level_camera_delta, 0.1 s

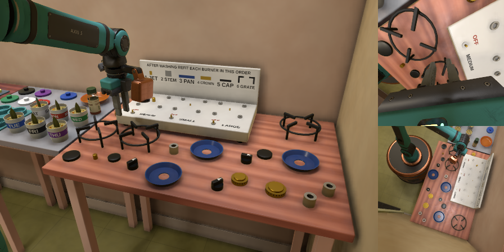R -234 425 899, 0 100 0, 52 0 86, 26. Camera 522, -1 48 88, 100 2 0

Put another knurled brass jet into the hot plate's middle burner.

R467502430499493501500
